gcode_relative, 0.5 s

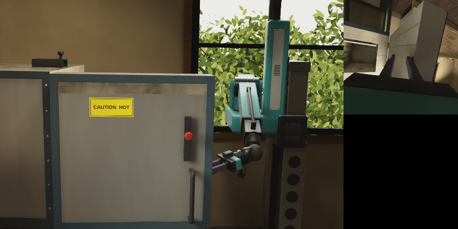R 336 656 909, 90 37 -24, -38 92 0, 39. Camera 440 2307 1425, 1 -99 -16, -100 -1 2

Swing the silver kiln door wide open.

G91 G1 X8.2 Y61.2 Z1.2 A1.0 B-2.5 C1.8 S39.9
